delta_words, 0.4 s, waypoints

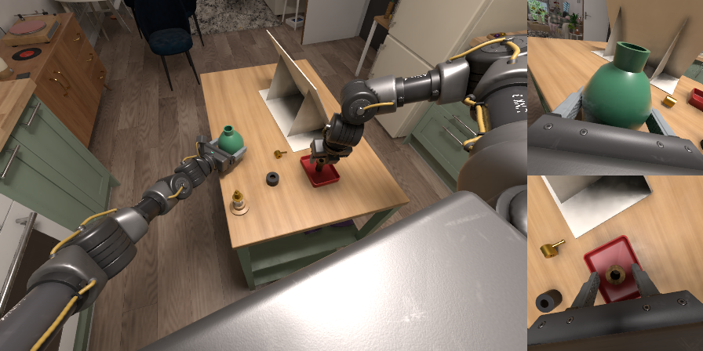R 198 589 483, -2 95 32, 100 0 7, 57. L -115 606 570, 53 22 82, 84 0 -55, 92. Base. Head -24 55. Camera 652, 0 82 58, 100 0 0

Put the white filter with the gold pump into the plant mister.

R left 4 up 29 near 2 ccw 2 L right 0 tipaway 0 close 10
